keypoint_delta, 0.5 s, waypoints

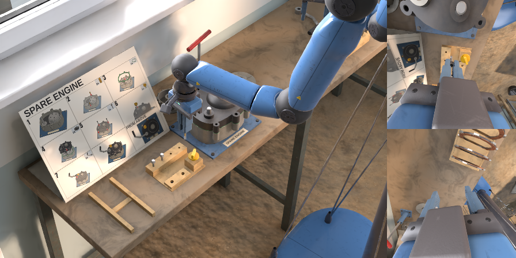R 416 1215 1813, 0 100 0, 97 0 -25, 64. L -29 1276 1330, -1 100 0, 67 0 -74, 9. Base. Camera 1402, 0 70 72, 100 0 0

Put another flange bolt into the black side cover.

R500500500 L593452533494500505512500497 B500500500
